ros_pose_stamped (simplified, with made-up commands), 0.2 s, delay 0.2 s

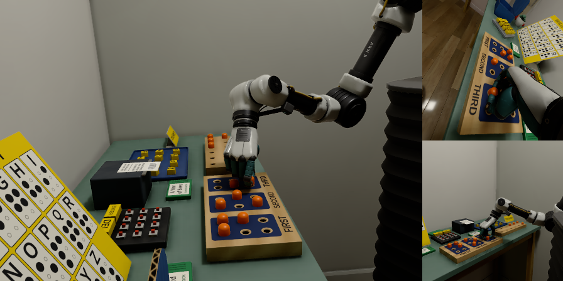R 485 -246 32, 0 0 -100, 71 71 0, 8, tips 18 31 106, 18 62 108, 6 44 65, -10 41 58, -22 41 52. Base. Camera 945 370 365, -49 -83 -27, -85 52 -6
pose: {position: {x: 0.4855, y: -0.2458, z: 0.0324}, orientation: {x: -0.383, y: -0.924, z: 0.001, w: 0.001}}
gripper: {position: 0.0078}
thumb: {thumb_x: 0.0178, thumb_y: 0.0307, thumb_z: 0.1062}
index: {index_x: 0.0178, index_y: 0.0625, index_z: 0.1076}
middle: {middle_x: 0.0063, middle_y: 0.0445, middle_z: 0.0649}
ring: {ring_x: -0.0100, ring_y: 0.0414, ring_z: 0.0578}
little: {little_x: -0.0215, little_y: 0.0407, little_z: 0.0521}
base: {forward: 0.0000, left: 0.0000, turn_left: 0.000}

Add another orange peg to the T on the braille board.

pose: {position: {x: 0.4848, y: -0.2459, z: 0.0277}, orientation: {x: -0.382, y: -0.924, z: 0.001, w: 0.001}}
gripper: {position: 0.0041}
thumb: {thumb_x: 0.0182, thumb_y: 0.0321, thumb_z: 0.1047}
index: {index_x: 0.0185, index_y: 0.0586, index_z: 0.1060}
middle: {middle_x: 0.0063, middle_y: 0.0440, middle_z: 0.0652}
ring: {ring_x: -0.0101, ring_y: 0.0415, ring_z: 0.0577}
little: {little_x: -0.0212, little_y: 0.0407, little_z: 0.0520}
base: {forward: -0.0001, left: 0.0000, turn_left: 0.000}
